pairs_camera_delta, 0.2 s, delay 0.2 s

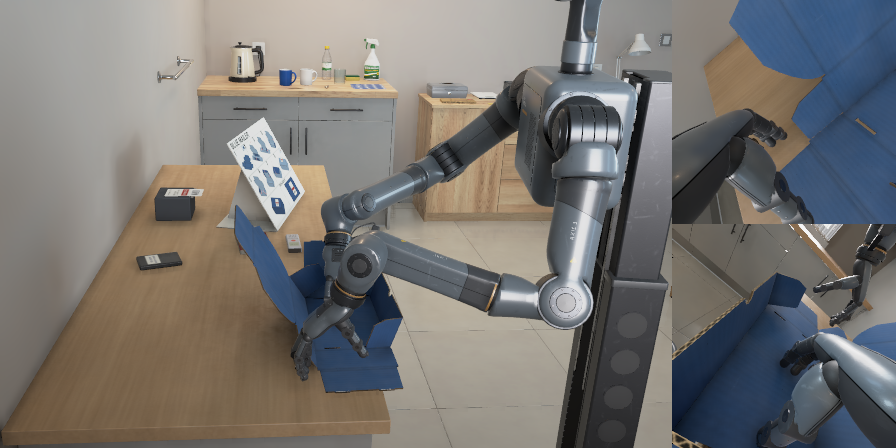R 12 188 1561, -9 94 32, 3 32 -95, 79, tips 17 -2 123, 28 93 125, 6 93 125, -17 94 121. L -5 250 1276, 25 89 39, 97 -24 -8, 95, tips 17 9 123, 29 -101 125, 6 -103 125, -18 -103 121. Base. Camera 1519, 3 -94 -34

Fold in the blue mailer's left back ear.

R: position x=+0 y=+13 z=+8 rotation rx=+0.3 ry=+0.0 rz=-0.2 grip=-2 thumb thumb_x=-1 thumb_y=+3 thumb_z=+0 index index_x=+0 index_y=+1 index_z=+0 middle middle_x=+0 middle_y=+0 middle_z=+0 ring ring_x=+0 ring_y=+0 ring_z=+0 | L: position x=-6 y=+1 z=+1 rotation rx=+0.0 ry=-0.5 rz=-0.2 grip=+1 thumb thumb_x=+0 thumb_y=+0 thumb_z=+0 index index_x=+0 index_y=-2 index_z=+0 middle middle_x=+0 middle_y=+0 middle_z=+0 ring ring_x=+0 ring_y=+1 ring_z=+0 | base forward=+0 left=+0 turn_left=+0.0
